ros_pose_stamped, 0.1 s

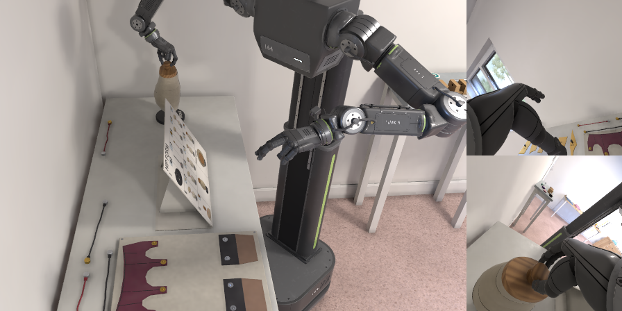R 99 -623 273, 0 -1 -100, -59 81 -1, 26, tips 12 20 104, 20 58 105, 5 58 105, -9 35 47, -18 35 43. L 471 260 463, 50 -35 -79, -81 14 -57, 81, tips 13 10 103, 20 -89 104, 5 -89 105, -8 -33 56, -18 -33 50. Base. Camera 1168 784 1124, -58 -54 -60, -70 71 4
right_pose: {position: {x: 0.0993, y: -0.6230, z: 0.2726}, orientation: {x: -0.308, y: 0.951, z: -0.003, w: 0.000}}
right_gripper: {position: 0.0261}
right_thumb: {thumb_x: 0.0124, thumb_y: 0.0195, thumb_z: 0.1044}
right_index: {index_x: 0.0201, index_y: 0.0584, index_z: 0.1050}
right_middle: {middle_x: 0.0052, middle_y: 0.0580, middle_z: 0.1045}
right_ring: {ring_x: -0.0087, ring_y: 0.0351, ring_z: 0.0473}
right_little: {little_x: -0.0183, little_y: 0.0351, little_z: 0.0425}
left_pose: {position: {x: 0.4712, y: 0.2602, z: 0.4629}, orientation: {x: -0.579, y: 0.749, z: -0.307, w: 0.096}}
left_gripper: {position: 0.0806}
left_thumb: {thumb_x: 0.0128, thumb_y: 0.0103, thumb_z: 0.1032}
left_index: {index_x: 0.0197, index_y: -0.0891, index_z: 0.1043}
left_middle: {middle_x: 0.0052, middle_y: -0.0892, middle_z: 0.1054}
left_ring: {ring_x: -0.0085, ring_y: -0.0334, ring_z: 0.0556}
left_little: {little_x: -0.0177, little_y: -0.0327, little_z: 0.0499}
base: {forward: 0.0000, left: 0.0000, turn_left: 0.000}

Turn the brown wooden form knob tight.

right_pose: {position: {x: 0.0994, y: -0.6229, z: 0.2711}, orientation: {x: -0.312, y: 0.950, z: -0.002, w: 0.000}}
right_gripper: {position: 0.0133}
right_thumb: {thumb_x: 0.0119, thumb_y: 0.0190, thumb_z: 0.1044}
right_ring: {ring_x: -0.0089, ring_y: 0.0352, ring_z: 0.0472}
right_little: {little_x: -0.0180, little_y: 0.0351, little_z: 0.0424}
left_pose: {position: {x: 0.4711, y: 0.2598, z: 0.4630}, orientation: {x: -0.579, y: 0.749, z: -0.307, w: 0.096}}
left_thumb: {thumb_x: 0.0127, thumb_y: 0.0100, thumb_z: 0.1037}
left_index: {index_x: 0.0197, index_y: -0.0887, index_z: 0.1044}
left_middle: {middle_x: 0.0052, middle_y: -0.0894, middle_z: 0.1054}
left_ring: {ring_x: -0.0086, ring_y: -0.0334, ring_z: 0.0549}
left_little: {little_x: -0.0174, little_y: -0.0327, little_z: 0.0499}
